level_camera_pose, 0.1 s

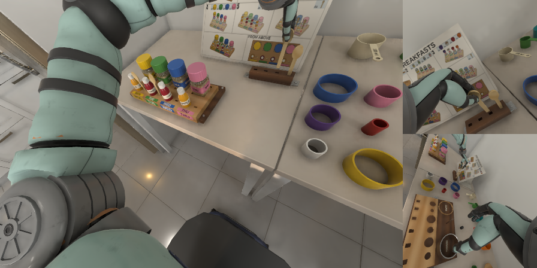R 600 61 -68, 0 100 0, -28 0 96, 64, tips 12 1 105, 18 78 105, 4 78 105. L 192 209 412, 26 96 -5, -44 7 -89, 1, tips 12 -30 105, 18 -43 106, 3 -45 105. Base. Head 33 40. Camera 1152, -17 84 52, 98 20 0
R650515233500600500472500596064t500500500i500500500m500500500 L548552353526596495456507411001t500500500i500500500m500500500 B500500500 E500500

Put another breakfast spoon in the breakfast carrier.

L547549353526596494453507412000t501493498i500505498m500502499
